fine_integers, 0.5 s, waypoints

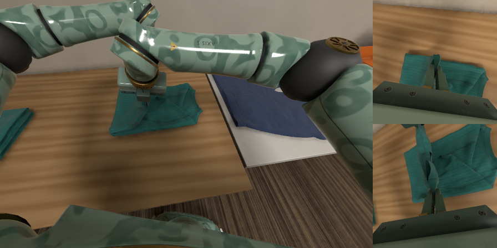R 480 191 159, 35 32 -88, 29 -93 -22, 5. L 660 250 159, 35 31 -88, 29 -93 -21, 6. Base. Head 9 54. Camera 190 11 447, 58 9 -81, 15 -99 0
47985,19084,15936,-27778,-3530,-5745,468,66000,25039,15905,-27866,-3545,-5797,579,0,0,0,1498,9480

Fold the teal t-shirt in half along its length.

47555,20016,15981,-27747,-3528,-5754,223,65676,25924,15921,-27855,-3537,-5790,352,430,-915,-9,1495,9473
